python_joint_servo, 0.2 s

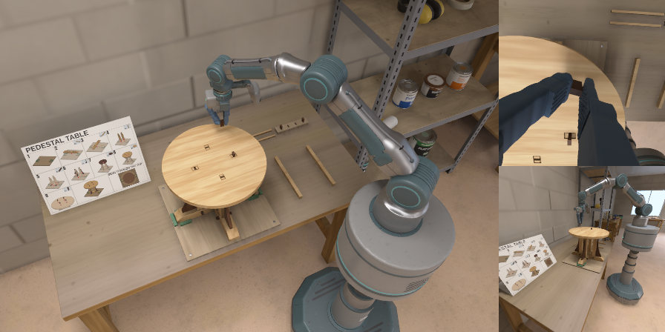R joints -31 50 66 -2 63 -133, 632 351 1095, 3 -2 -100, -26 -97 2, 14. Torso joints 315. Base. Camera -401 778 2247, 55 -29 -79, -44 -90 2
arm.servo_j([-0.541, 0.864, 1.160, -0.043, 1.099, -2.317])
arm.gripper.move(0.014)
torso.move(0.315)
base.move(0.000, 0.000, 0.000)

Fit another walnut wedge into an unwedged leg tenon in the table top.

arm.servo_j([-0.623, 0.894, 1.126, -0.030, 1.117, -2.386])
arm.gripper.move(0.011)
